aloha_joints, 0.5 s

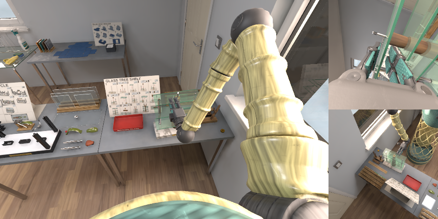R joints 114 31 9 127 -14 101 -114, 710 -334 299, 98 -18 2, 2 0 -100, 24. Torso joints 809. Base. Head -23 45. Camera 126 -32 892, 65 -27 -71, -38 -92 0
[1.987, 0.536, 0.166, 2.221, -0.247, 1.759, -1.988, 0.21, 0.809, 0.000, 0.000, 0.000, -0.394, 0.782]

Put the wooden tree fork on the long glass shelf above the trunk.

[2.142, 0.631, 0.061, 2.384, -0.278, 1.652, -2.022, 0.21, 0.809, 0.000, 0.000, 0.000, -0.392, 0.782]
